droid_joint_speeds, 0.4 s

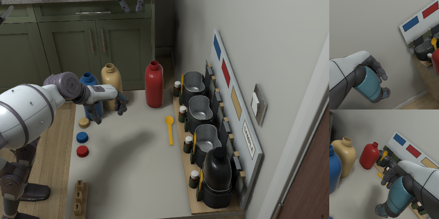R joints 135 68 -114 135 -122 44 -135, 598 -165 181, 10 7 -99, 81 57 12, 59, tips 22 16 153, 33 95 155, 9 95 154. L joints 121 85 -83 131 59 -70 57, 629 387 285, 15 2 -99, -98 -11 -15, 23, tips 21 -36 153, 29 -80 155, 5 -80 155. Torso joints 419. Base. Camera 816 -1060 1102, -2 71 -70, 100 4 1

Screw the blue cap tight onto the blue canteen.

[-0.15, 0.03, -0.19, 0.26, -0.23, -0.07, -0.14, 0.52, 0.000, 0.007, 0.000, 0.000, 0.002, 0.000, 0.000, 0.000, 0.000, 0.02, 0.00, 0.02, 0.00, 0.02, -0.01, -0.01, 0.80, 0.000, 0.000, 0.000, 0.000, 0.000, 0.000, 0.000, 0.000, 0.000, -0.008, 0.000, 0.000, 0.000]
